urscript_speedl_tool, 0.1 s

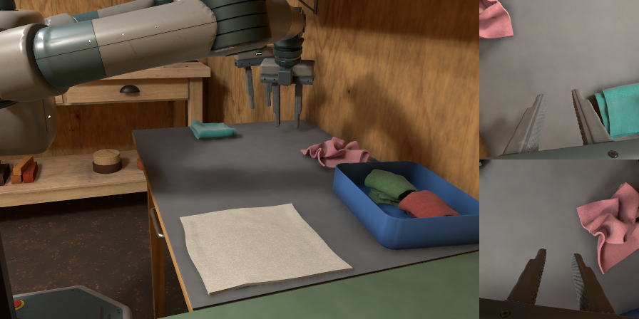R 136 288 1057, 8 97 21, 96 -3 -26, 40. L 71 281 1242, 11 99 3, -97 12 -22, 40. Base. Camera 1203, 1 35 94, 100 -3 0

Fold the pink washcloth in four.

speedl(in_tool([-0.066, 0.101, 0.017, -0.07, 0.10, -0.43]), a=5) # right
rq_move(175) # right
speedl(in_tool([0.155, -0.102, 0.051, 0.07, 0.05, 0.04]), a=5) # left
rq_move(175) # left
set_base([0.000, 0.000, 0.00])
